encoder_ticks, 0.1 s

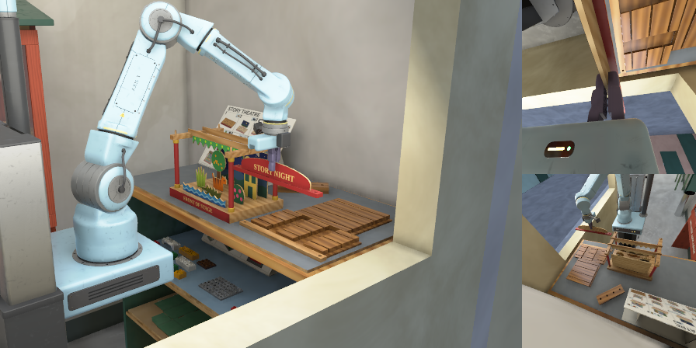R joints -13 23 -45 111 2 64 32, 464 -166 231, 0 0 -100, 100 -1 0, 3. Torso joints 586. Camera -467 -1150 603, 64 71 -28, 75 -67 1
1903,2305,1536,3309,2074,2773,2411,3,586

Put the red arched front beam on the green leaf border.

1856,2255,1518,3265,1992,2867,2448,0,586
